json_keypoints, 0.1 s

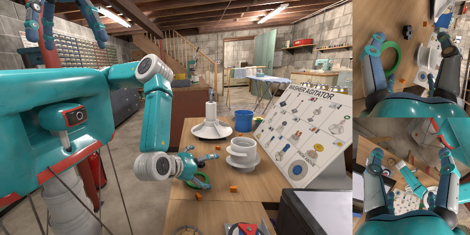R 286 -48 445, 0 0 -100, 0 100 0, 126, tips 0 -73 123, 72 0 123, 0 72 123, -72 0 123. L 486 149 53, 36 80 -48, -50 60 62, 125, tips 0 70 123, 69 0 123, 0 -69 123, -69 0 123. Base. Camera 588 -310 380, -34 89 -30, 94 33 -8
{"right": {"points": [286.5, -48.2, 564.7, 286.4, -121.1, 444.6, 286.5, 25.0, 444.8], "thumb": [0.0, -72.6, 123.2], "index": [72.4, 0.0, 123.3], "middle": [0.0, 72.4, 123.3], "ring": [-72.4, 0.0, 123.3]}, "left": {"points": [442.6, 52.7, 110.5, 449.5, 192.1, 98.3, 522.5, 105.4, 8.2], "thumb": [0.0, 69.6, 123.3], "index": [68.9, 0.0, 122.9], "middle": [0.0, -68.5, 123.1], "ring": [-69.0, 0.0, 123.5]}, "base": [0.0, 0.0, 0.000]}

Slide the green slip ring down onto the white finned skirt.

{"right": {"points": [287.0, -48.2, 564.5, 286.9, -121.1, 444.4, 287.0, 25.0, 444.6]}, "left": {"points": [443.2, 56.0, 105.3, 456.2, 189.3, 87.0, 518.4, 114.3, 9.3], "thumb": [0.0, 56.8, 125.3], "index": [49.7, 0.0, 125.5], "middle": [0.0, -49.8, 125.7], "ring": [-50.8, 0.0, 126.0]}}
